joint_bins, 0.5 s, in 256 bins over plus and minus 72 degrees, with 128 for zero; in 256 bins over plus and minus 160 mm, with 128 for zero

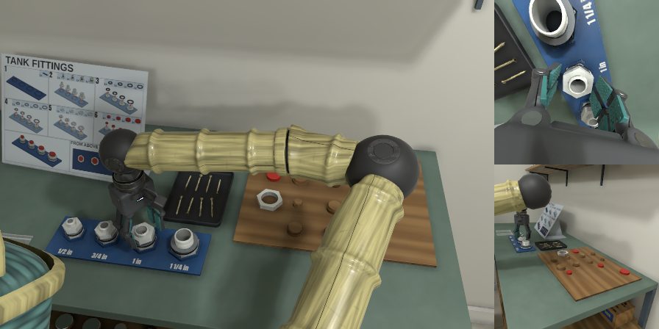R joints 108 24 80 113 -76 -82 -144, 599 78 59, 0 0 -100, -78 63 0, 63. Torso joints 508. Base. Camera -39 -262 869, 73 11 -67, 14 -99 -1

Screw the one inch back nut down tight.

127 128 129 128 127 127 110 100 128 128 128 128
